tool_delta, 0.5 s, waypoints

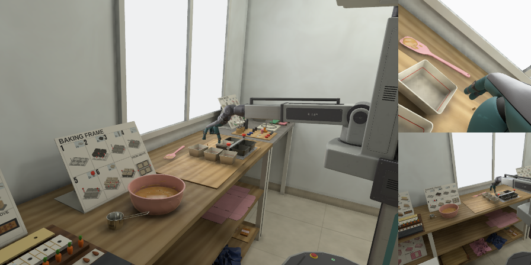R 98 472 1647, -1 100 0, -83 -1 56, 93, tips 15 -9 122, 24 102 120, 7 102 123, -8 31 75, -18 31 67. Base. Camera 570, 1 25 97, 100 -4 0

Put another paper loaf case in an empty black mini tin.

R579541509500499506500t500501500i500500500m500500500r499501502l500502504 B500500500
